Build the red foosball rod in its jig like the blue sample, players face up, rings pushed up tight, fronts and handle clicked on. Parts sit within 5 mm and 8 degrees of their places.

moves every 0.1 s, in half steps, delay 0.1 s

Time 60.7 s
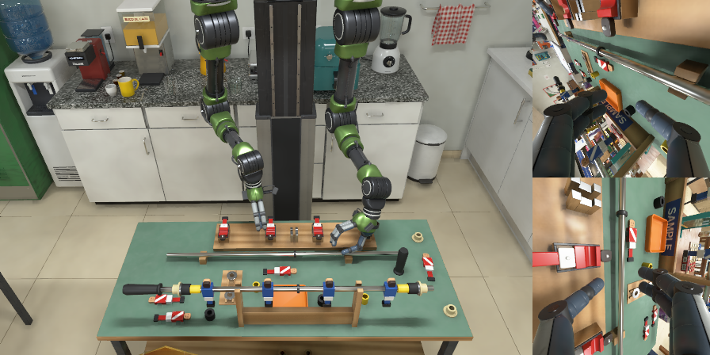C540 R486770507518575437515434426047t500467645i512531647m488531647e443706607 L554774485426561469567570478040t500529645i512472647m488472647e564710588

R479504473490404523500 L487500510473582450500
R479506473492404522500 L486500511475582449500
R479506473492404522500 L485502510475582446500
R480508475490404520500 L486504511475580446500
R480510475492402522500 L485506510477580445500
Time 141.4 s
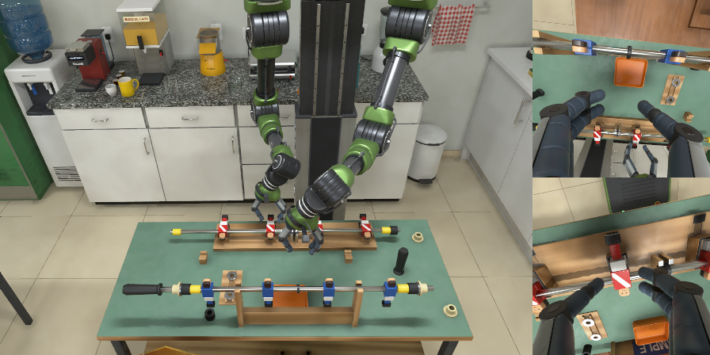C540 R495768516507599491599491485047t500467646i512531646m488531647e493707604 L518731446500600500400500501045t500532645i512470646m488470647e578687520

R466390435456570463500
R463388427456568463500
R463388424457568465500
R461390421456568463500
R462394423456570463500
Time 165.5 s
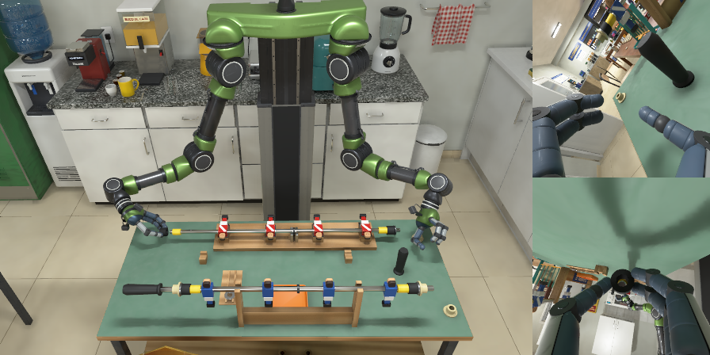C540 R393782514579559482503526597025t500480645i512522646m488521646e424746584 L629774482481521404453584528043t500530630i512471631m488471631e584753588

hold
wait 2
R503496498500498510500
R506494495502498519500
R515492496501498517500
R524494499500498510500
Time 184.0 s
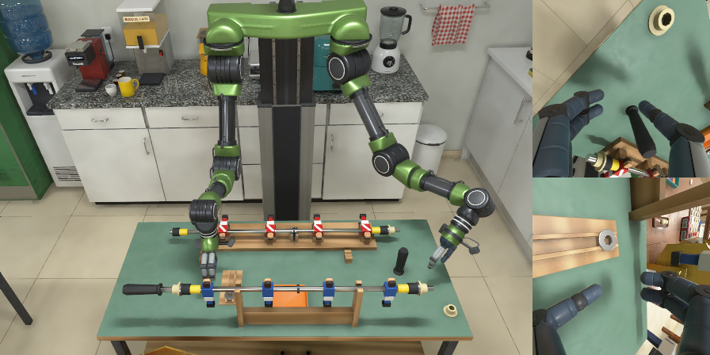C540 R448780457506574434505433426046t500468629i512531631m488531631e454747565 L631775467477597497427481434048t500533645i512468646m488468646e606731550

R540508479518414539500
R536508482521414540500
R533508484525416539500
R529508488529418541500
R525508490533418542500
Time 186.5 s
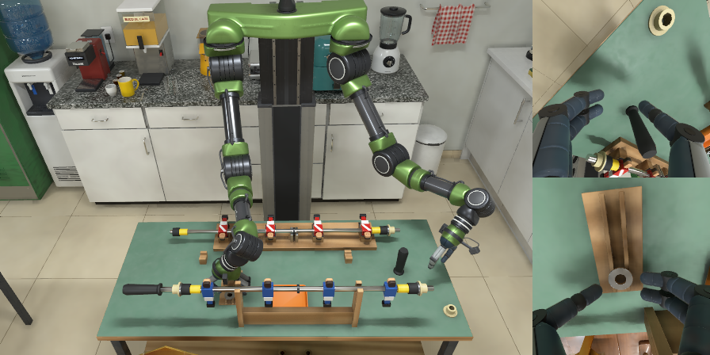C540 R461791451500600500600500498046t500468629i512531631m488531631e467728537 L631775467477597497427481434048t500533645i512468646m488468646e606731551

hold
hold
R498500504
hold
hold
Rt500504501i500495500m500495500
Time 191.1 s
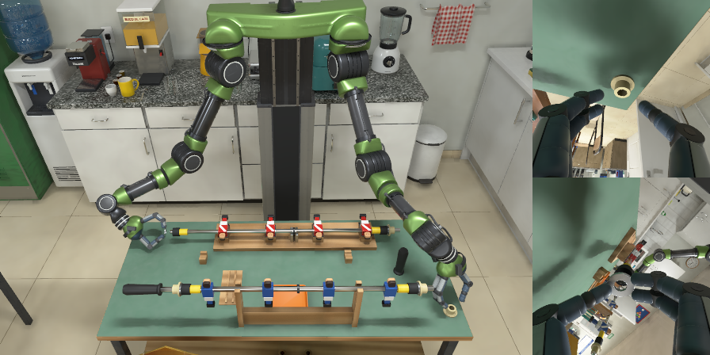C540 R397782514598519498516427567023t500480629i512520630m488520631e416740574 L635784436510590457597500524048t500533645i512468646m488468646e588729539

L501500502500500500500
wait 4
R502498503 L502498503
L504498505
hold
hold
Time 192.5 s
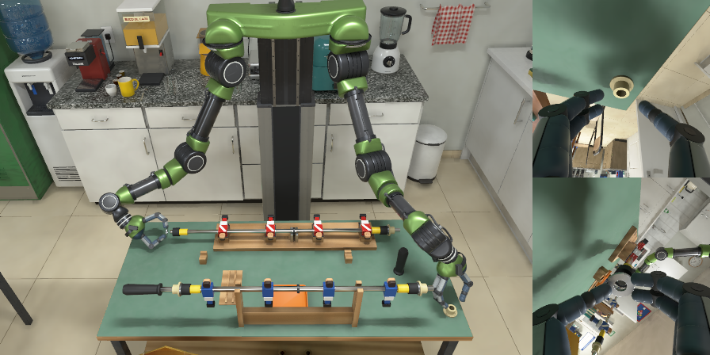C540 R399782514598520494519427566023t500480629i512520630m488520631e418741576 L636784436511590458597500524048t500533645i512468646m488468646e588729539

R525498503
R527498502
R528498501
R530498502
R521496501
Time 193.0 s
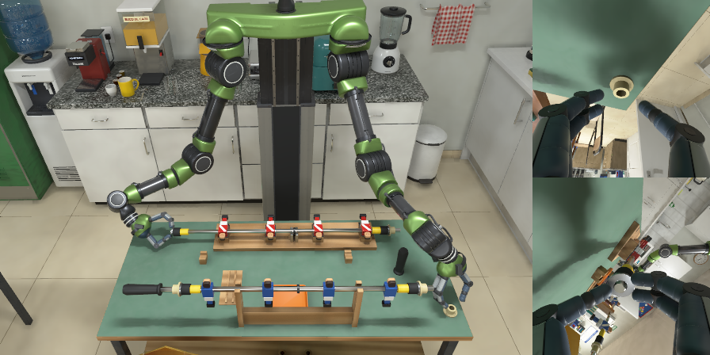C540 R405782514598520490521428566023t500480628i512520630m488520631e424745580 L636784436511590458597500524048t500533645i512468646m488468646e588729539

R514498502
hold
hold
R501496502
hold
R501498502t500503499i500498499m500498499 L501508502
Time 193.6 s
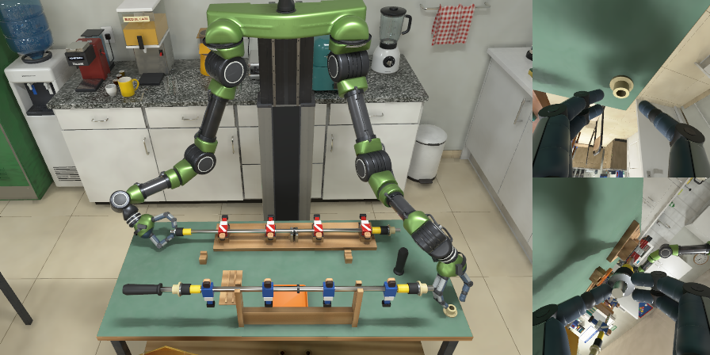C540 R407782514598519490521428566023t500480628i512520630m488520631e426746580 L636784437511590458597500524048t500533645i512468646m488468646e588729539

Rt500500499i500499500m500499500 L502524499
Rt500498500i500502500m500502500 L502536496
Rt500497500i500503500m500503500 L502540493
Rt500496500i500505500m500505500 L501532494
Rt500492501i500508500m500508500 L500518497
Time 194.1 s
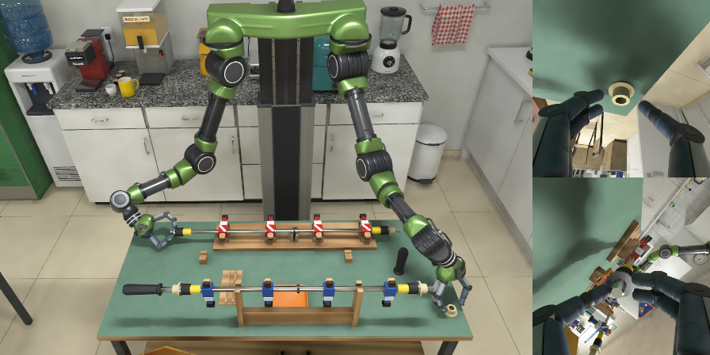C540 R407782514598519490521428566026t500478628i512521630m488521631e426746580 L636789436510590458597500524048t500533645i512468646m488468646e588728537

Rt500493501
hold
Rt500497501
hold
Lt500496500i500504500m500503500
Lm500504500
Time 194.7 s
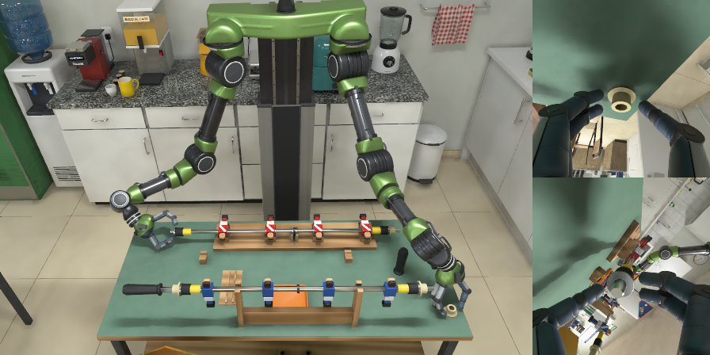C540 R407782514598519490521428566043t500470630i512529631m488529631e426746580 L636791435511590458597500524048t500533645i512468646m488468646e588727536

Lt500496500i500504500m500504500
Lt500496500i500504500m500504500
Lt500496500i500504500m500504500
Lt500496500i500504500m500504500
Lt500496500i500504500m500504500
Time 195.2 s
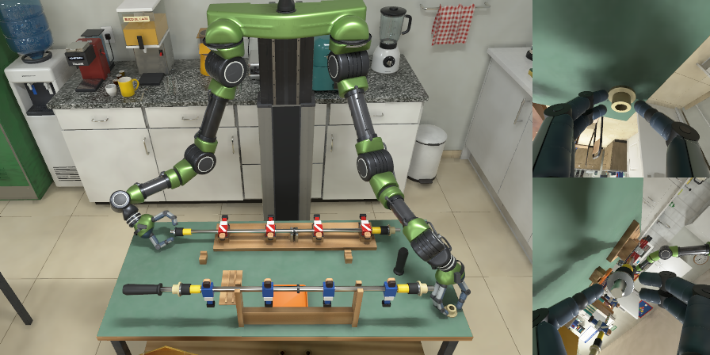C540 R407782514598519490521428566043t500469630i512529631m488529631e426746580 L636791435511590458597500524035t500526645i512475646m488474646e588727536

Lt500496500i500504500m500504500
Lt500496500i500504500m500504500
Lt500496500i500504500m500504500
Lt500496500i500504500m500504500
Lt500501500i500499500m500504500
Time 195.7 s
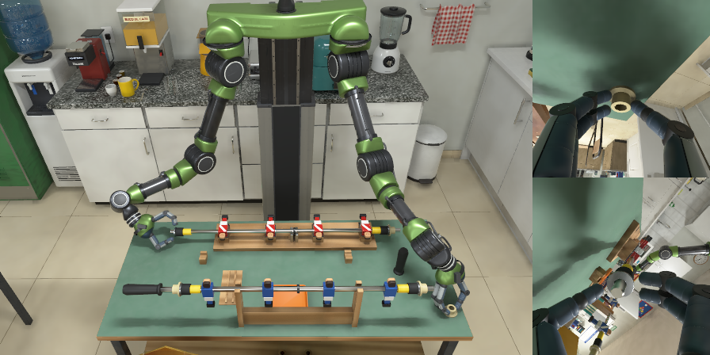C540 R407782514598519490521428566043t500469630i512529631m488529631e426746580 L636791435511590458597500524025t500521645i512479646m488479646e588727536

R500498503 Lm500504500
R487498503 Lm500504500
R470496504 L501498502m500501500
R456492502 L500486503t500496499i500503499m500501499
R455484495 L497472505500502497500t500493498i500505499m500502499
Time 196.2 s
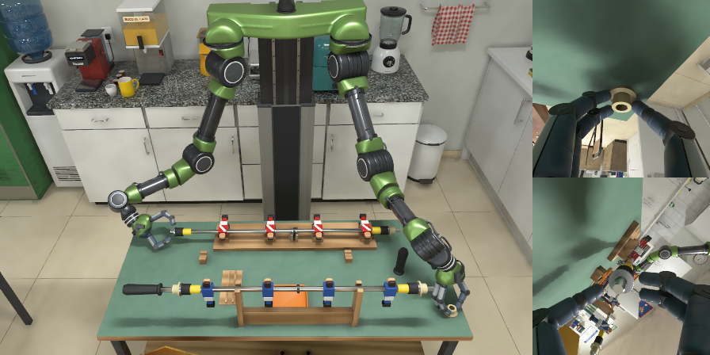C540 R404782514598519490521428566043t500469630i512529631m488529631e425746580 L636791435510590458597500524025t500522645i512478646m488483646e588727536

R479472470 L480458516511512489500t500495499i500504499
R513462442 L458454531524526479500m500503499
R541464417 L431454544538538468500m500505499
R557472404 L408462555546544461500t500496499i500502500m500506499
R565482401 L395468560547546460500t500495498i500503499m500506498
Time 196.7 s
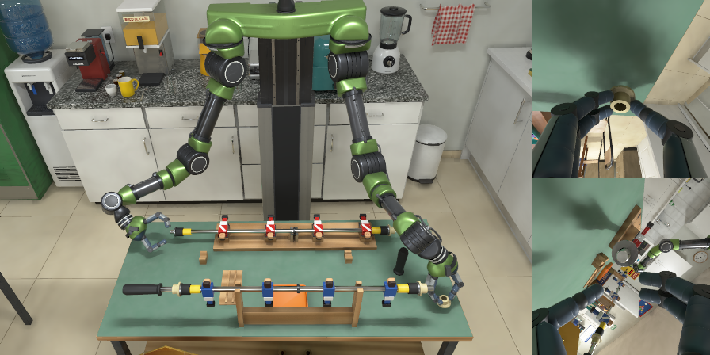C540 R404776504598519490521428566043t500469630i512529631m488529631e420742575 L628783440517593469599485508021t500520645i512481646m488482646e584731540

R565486405 L387474563546544461500t500494498i500504499m500507498
R557488420 L384480566544542463500t500493498i500504499
R544488440 L385484568544542463500t500492498i500505499m500508497
R527492463 L385486568544542463500m500509497
L384488566546544464500t500491498i500505499
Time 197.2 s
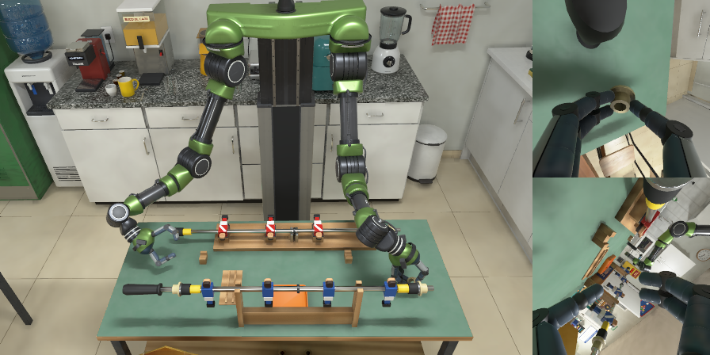C540 R415774487598519491521428566043t500469630i512529631m488529631e423740567 L605779453537593491587462469019t500519645i512483646m488483646e570740549

L382490567549546462500t500491497m500510497
L384492566551548458500
L387492566552550456500
L393490561552552456500
L410490553546546461500
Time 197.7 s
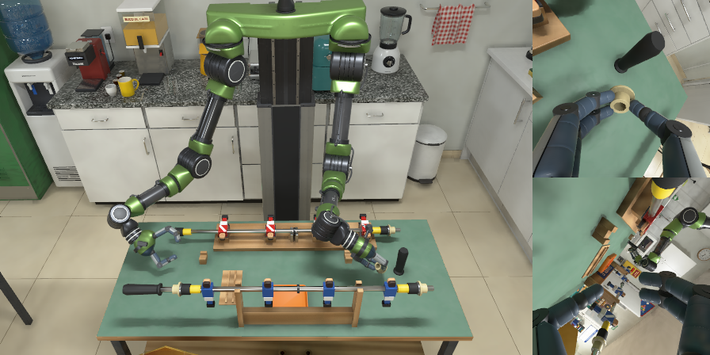C540 R416774485598519490521428566043t500469630i512529631m488529631e424740566 L581777467562578505558459429018t500518645i512483646m488483646e559745559

L429490543538536468500
L457494529525522480500
hold
Li500506498
hold
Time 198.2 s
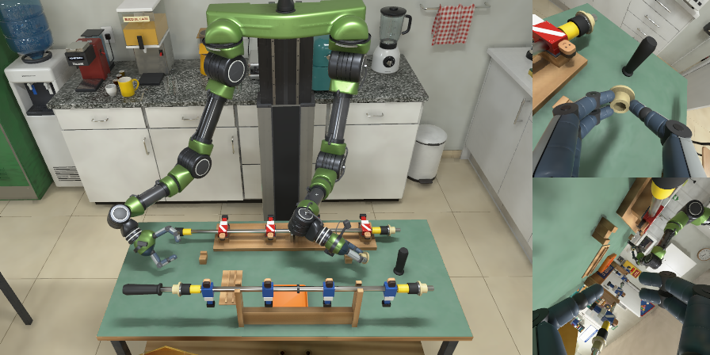C540 R416774485598519490521428566043t500469630i512529631m488529631e424740566 L570775474576565507535468412018t500518645i512483646m488483646e554747566

hold
Lt500495499i500503499m500507498
B500496500
B500489500
Lt500494498 B500481500
B500474500
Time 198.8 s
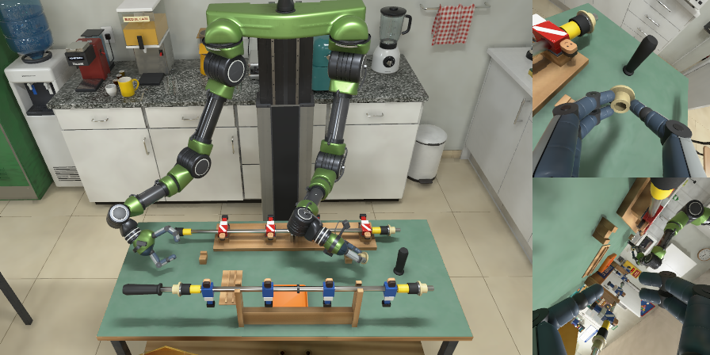C540 R415774485598520490521428566043t500469630i512529631m488529631e422740566 L568775474576565507535468412019t500519645i512483646m488483646e552747566

B500467500
B500461500
B500455500
B500450500
B500445500
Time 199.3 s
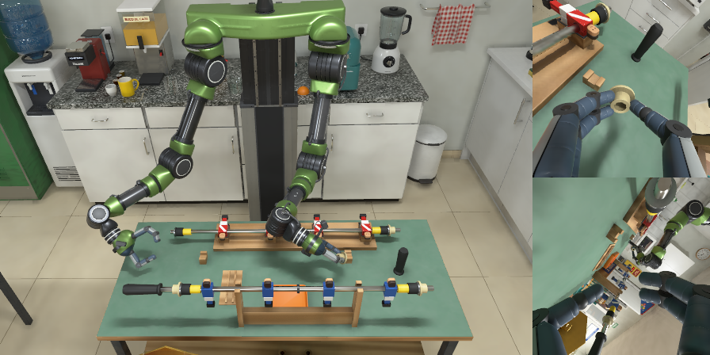C540 R395774486598519490521428566043t500469630i512529631m488529631e403740566 L549775474576565507535468412019t500519645i512483646m488483646e533747566

B500442500
B500440500
R501498502 B500438499
B500437499
B500437500
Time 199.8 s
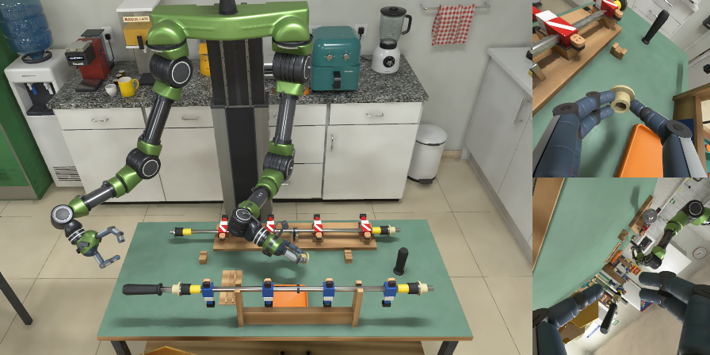C540 R362774486598519490521428566043t500469630i512529631m488529631e370740567 L516775474576565507535468412019t500519645i512483646m488483646e501747566

B500438500
B500441500
B500444500
B500448500
B500453500
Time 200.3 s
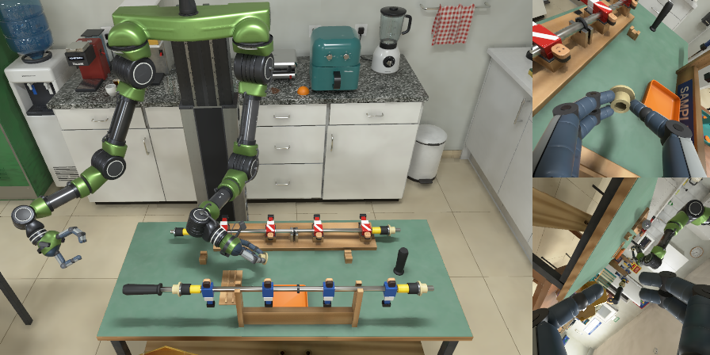C540 R329774487598519490521428566043t500469630i512529631m488529631e337740567 L482775475576565507535468412019t500519645i512483646m488483646e468747567

B500458500
B500464500
B500471500
B500478500
B500485500
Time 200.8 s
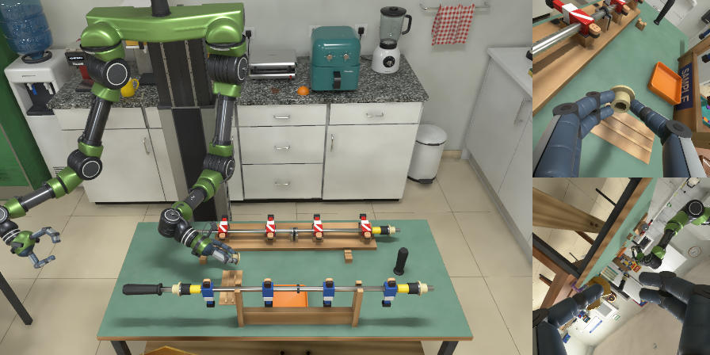C540 R307774487598519490521428566043t500469630i512529631m488529631e316740568 L461775476576565507535468412019t500519645i512483646m488483646e446747568

B500493500
hold
hold
L479498512500504500500
L447494524502508499500
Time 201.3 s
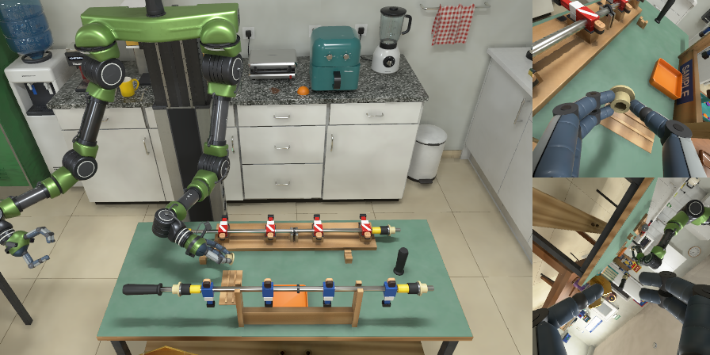C540 R304774488598519490521428566043t500469630i512529631m488529631e312740568 L457775476576565507535468412019t500519645i512483646m488483646e442747568

L412492536502512499500
L389488547503516500500
L378486552503518498500
L375486558503516498500
L375486561503514495500t500492497i500504498m500508497
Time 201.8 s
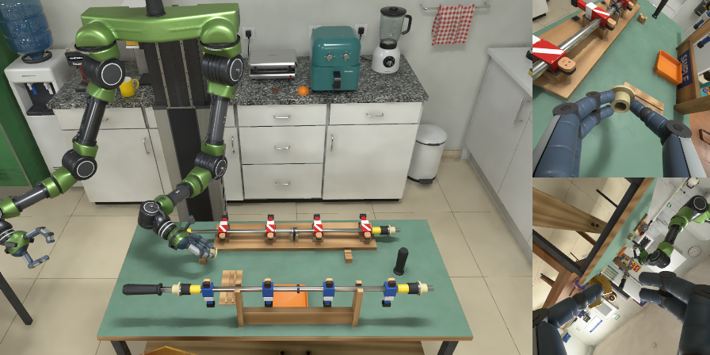C540 R303774488598519490521428566043t500469630i512529631m488529631e311740568 L440773482577564501526469409019t500519645i512483646m488483646e438748572

L374486563504514492500t500491497i500505498m500509497
L374492566504512489500i500506498
L376498569503512488500
L380506574503510485500
L384514579504510482500t500493498i500504499m500508498
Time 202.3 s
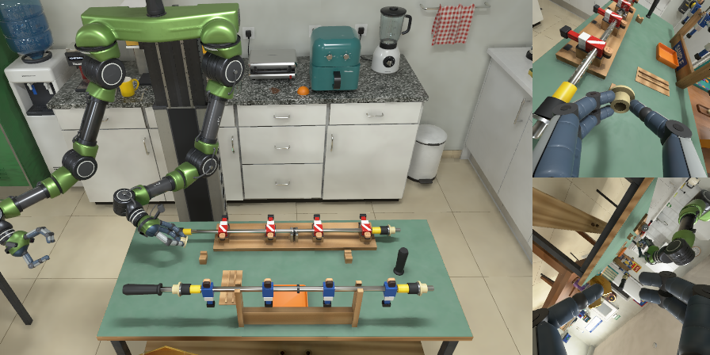C540 R303774488598519490521428566043t500469630i512529631m488529631e311740568 L413771495581559494515470406018t500519645i512483645m488483646e428746575

L393530584506508475500t500492497i500505499m500509497
L406544584506508469500t500491497
L444550572506508465500
L484546554507506467500
L505532532504504476500
